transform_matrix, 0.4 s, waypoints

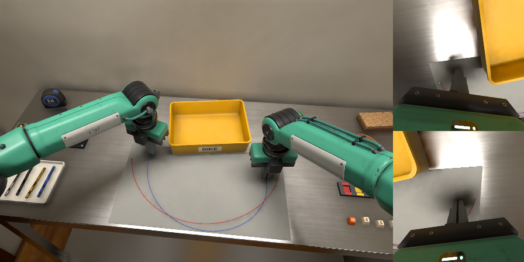R 578 -445 867, -1 0 -100, -5 -100 0, 3. L 684 -116 877, 0 0 -100, -46 -89 0, 0. Camera 180 -231 1553, 64 -3 -77, -6 -100 -1
right matrix: 0.999 -0.051 -0.008 0.578 -0.051 -0.999 0.004 -0.445 -0.009 -0.003 -1.000 0.867; gripper: 0.003
left matrix: 0.889 -0.458 0.004 0.684 -0.458 -0.889 0.000 -0.116 0.003 -0.002 -1.000 0.877; gripper: 0.000

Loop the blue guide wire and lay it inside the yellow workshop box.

right matrix: 0.912 0.411 -0.004 0.604 0.411 -0.912 0.000 -0.457 -0.004 -0.002 -1.000 0.868; gripper: 0.000
left matrix: 0.889 -0.457 0.002 0.654 -0.457 -0.889 0.002 -0.133 0.001 -0.003 -1.000 0.881
